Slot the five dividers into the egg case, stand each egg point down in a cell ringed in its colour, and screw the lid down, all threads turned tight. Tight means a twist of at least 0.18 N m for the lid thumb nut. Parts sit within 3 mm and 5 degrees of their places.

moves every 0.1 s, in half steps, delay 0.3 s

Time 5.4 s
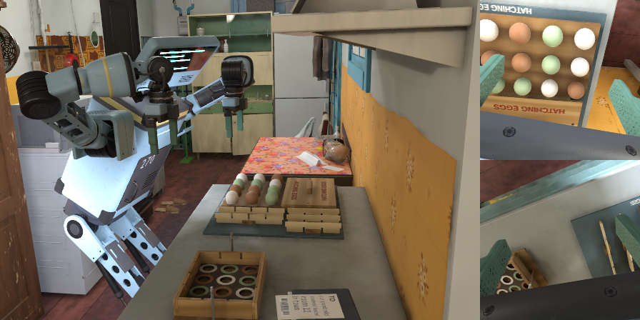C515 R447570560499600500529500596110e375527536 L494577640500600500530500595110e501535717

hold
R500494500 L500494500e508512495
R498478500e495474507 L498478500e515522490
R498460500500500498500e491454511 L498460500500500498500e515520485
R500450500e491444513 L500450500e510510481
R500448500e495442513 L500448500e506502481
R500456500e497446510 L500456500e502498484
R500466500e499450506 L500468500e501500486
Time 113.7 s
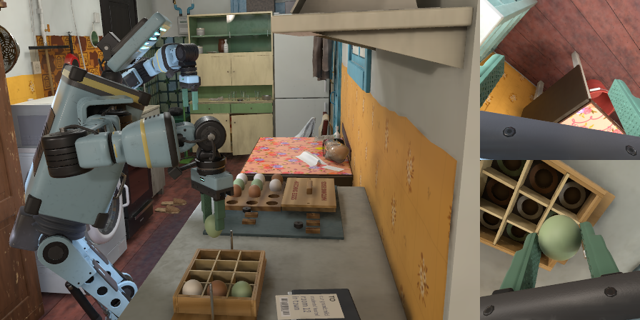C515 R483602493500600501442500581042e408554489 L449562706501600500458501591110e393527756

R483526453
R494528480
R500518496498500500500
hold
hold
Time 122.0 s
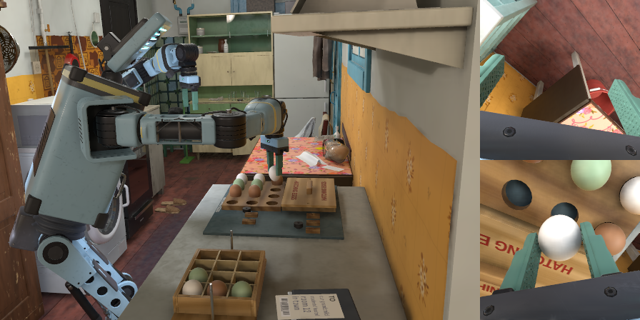C515 R528610629501600500452501588042e493557561 L449562706500600500458501591110e393527756

R484494393e461492403
R484494393500498500500e457496412
R484494393498496502500e452498416
R484492393
R484494393500498500500
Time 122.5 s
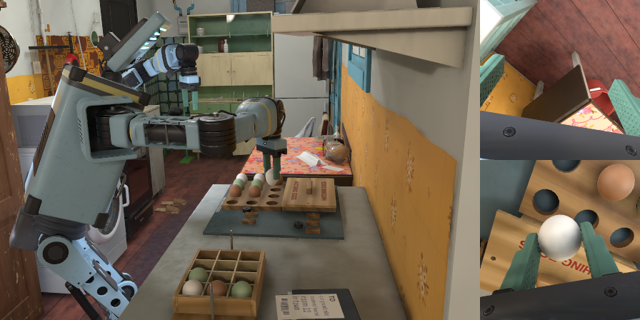C515 R524606601501600500450500587042e485556535 L449562706501600500458501591110e393527756

R484496393500496500500
R484494393
R484492393498498502500
R483492391498498502500
R483494391500496500500
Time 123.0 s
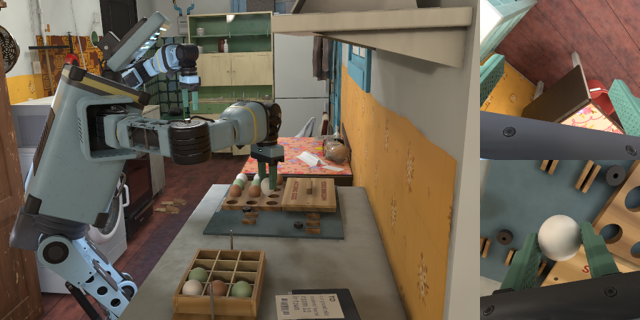C515 R518605572501600500447500585042e469556513 L449562706500600500458501591110e393527756

R483494391
R482494393498498500500
R482494393498498500500e441502468
R484494393500496500500e443506473
R484494393e446506477
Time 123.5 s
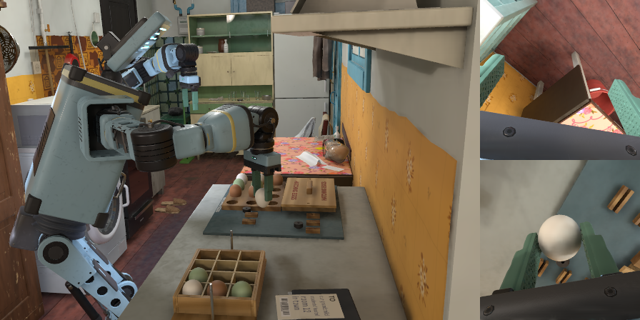C515 R514603543500600501445500584042e451555499 L449562706501600500458501591110e392527756

R484496393498498500500
R484498393498498500500
R482500393500496502500
R482500393
R482500393498498500500e477504494
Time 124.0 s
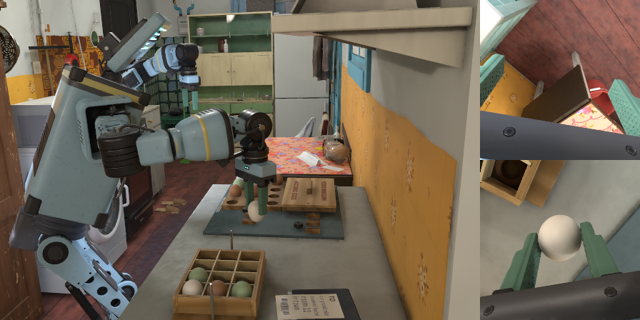C515 R509602514501600500443500582042e435555493 L449562706501600500458501591110e393527755

R484500393498498500500
R484504399500496500500
R485514409
R489526433
R495530466
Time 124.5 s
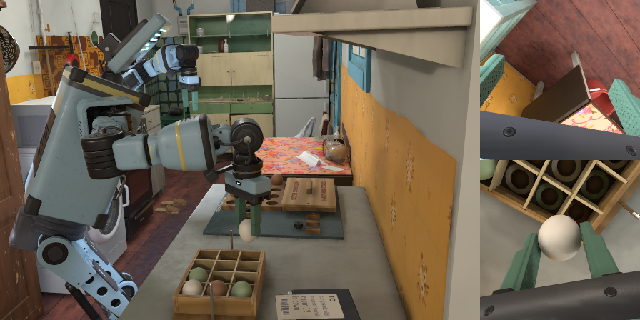C515 R504602485500600500441499580042e428555491 L449562706500600500458500591110e393528756

R499524492
hold
hold
hold
hold
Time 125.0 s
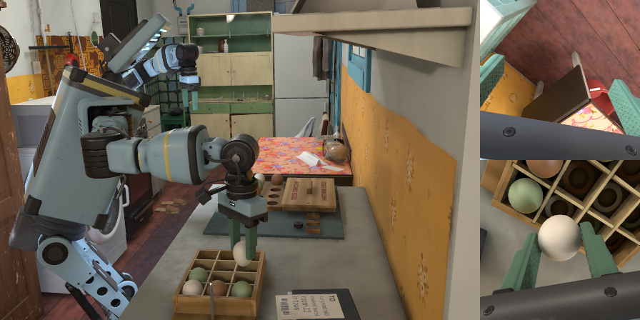C515 R501608470500600500440500580042e427555491 L449562706501600500458500591110e393527756

R502514500
R502532498
R500548498
R500554500e500510500
R500544500500498498500
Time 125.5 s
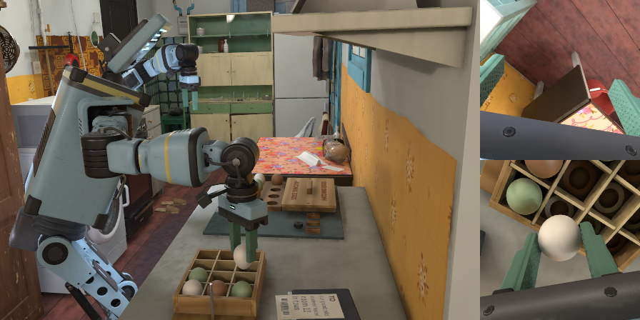C515 R501610470500600501440500580042e427555491 L449562706501600500458501591110e393527755

R502528500
hold
R500502502500500500512
hold
hold
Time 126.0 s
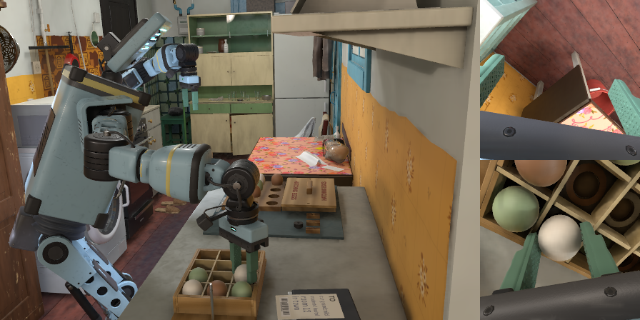C515 R501621470500600501439500579042e428557491 L449562706500600500458500591110e393527756

hold
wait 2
R500486500
R500468502
R502446516
R501434536
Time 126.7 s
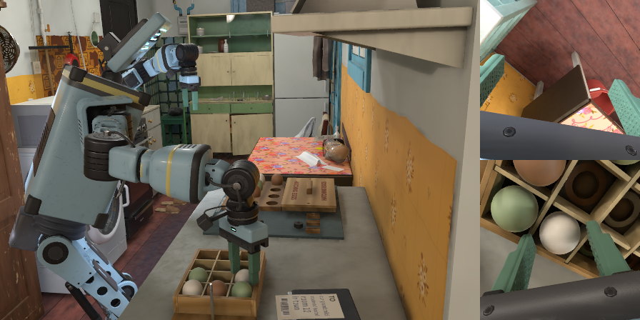C515 R501621470500600501439500579054e428557491 L449562706500600500458500591110e393527756

R503450568
R505476596e494504499
R507492610
R507500612
R505502612
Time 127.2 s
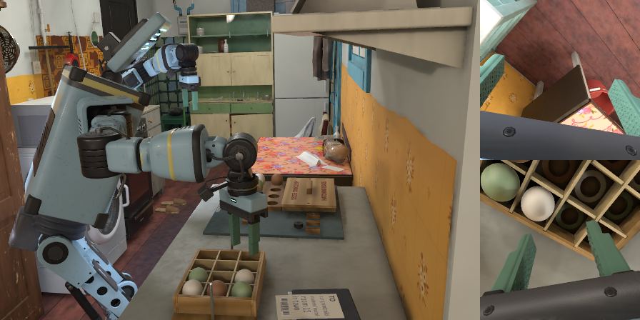C515 R502608481501600500439500579054e426555490 L449562706500600500458500591110e393527756

R507500612
R507500612e535506509
R507502612
R507500612
R505500612500500500500
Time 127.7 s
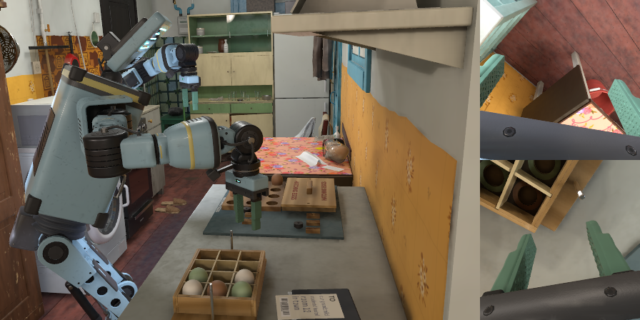C515 R504607511500600500439500579054e429555491 L449562706500600500458500591110e393527756

R505502612
R505502612
R505500612502500500500
R505500612
R507500612
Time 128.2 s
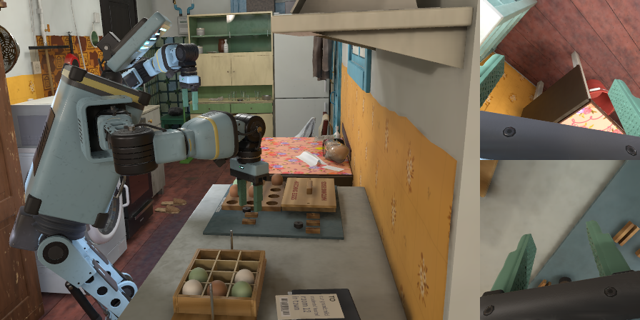C515 R505608542500600499439501579054e442555495 L449562706500600500458500591110e393527755

R507500612
R505500612e572500559
R505500612e571496568
R505500612e567496572
R505500612e564498580
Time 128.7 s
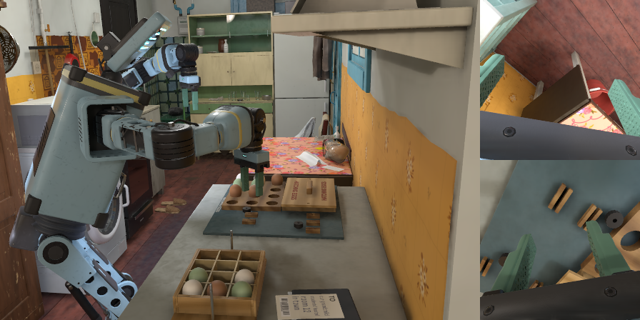C515 R507607572500600500439500579054e462556507 L449562706500600500458500591110e393527755

R505500612e558498585
R505502610
R504514600
R502524586
R501530554
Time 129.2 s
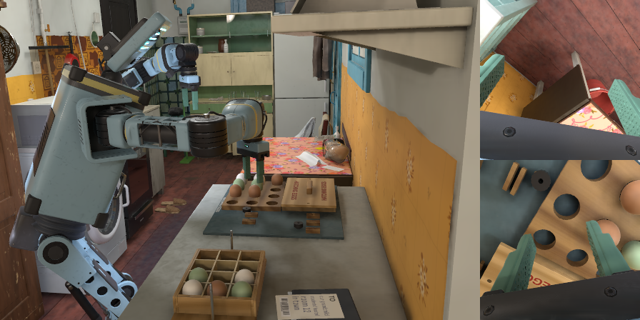C515 R509607602500600500439500579054e481555528 L449562706501600500458500591110e393527755

R502530522
R500520504
hold
R500500498
hold
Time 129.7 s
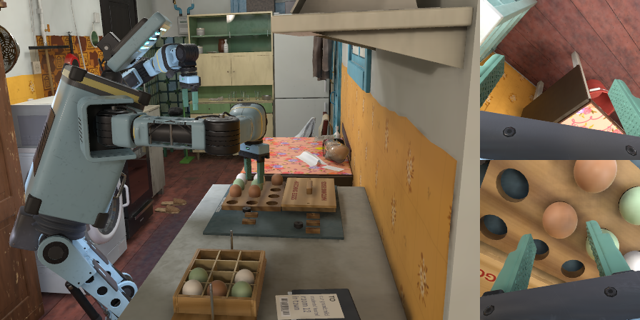C515 R510614618500600500439500580054e489558544 L449562706500600500458500591110e393527756

R500502500
R500510500
R500520498
R500530498
R500536498
R500534500e500506500
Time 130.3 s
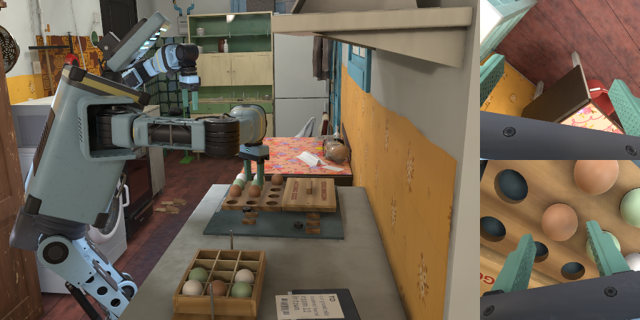C515 R510615618500600500439500579054e489559544 L449562706501600500458500591110e393527756

R500524500
R500512500
hold
hold
R500500500500500500485
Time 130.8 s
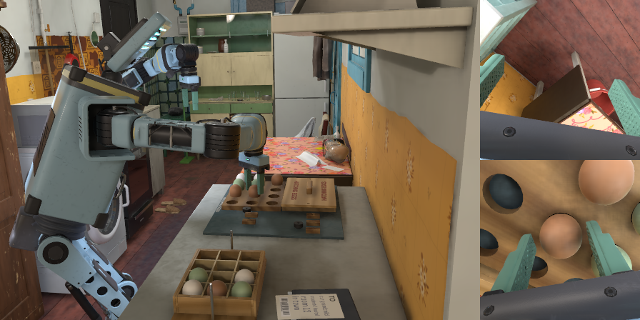C515 R510623618500600500439500579054e488561544 L449562706500600500458500591110e393527756

hold
hold
hold
R500498500
R500488500500500500496
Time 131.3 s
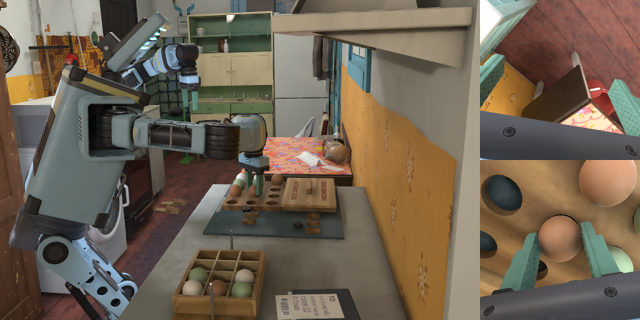C515 R510624617500600500439500579042e488562544 L449562706501600500458500591110e393527756

R500474500
R500464500
R500458500
R500454496
R499452486
R494458456
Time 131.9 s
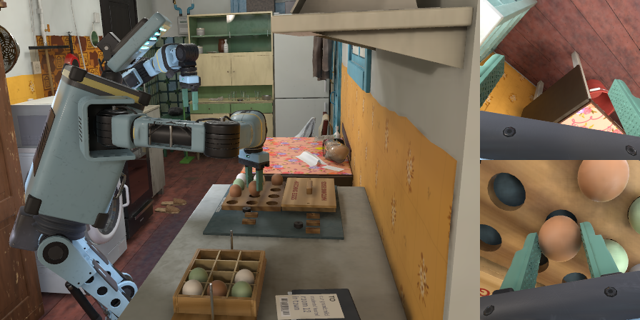C515 R510619617500600500439500579042e488560544 L449562706500600500458500591110e393527756

R491468425
R489480403
R486488395
R486492395
R488492395
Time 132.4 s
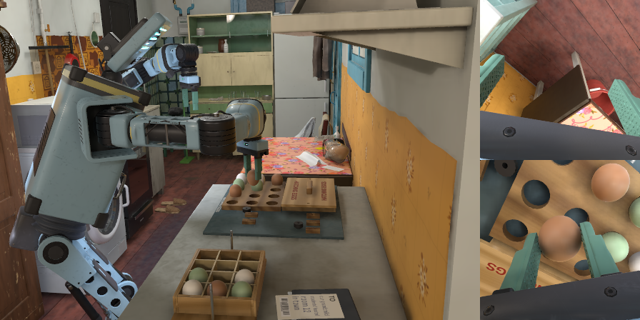C515 R508608608500600500439500579042e485556535 L449562706500600500458501591110e393527756

R488492395
R486494395
R486494395
R486492395
R486492395
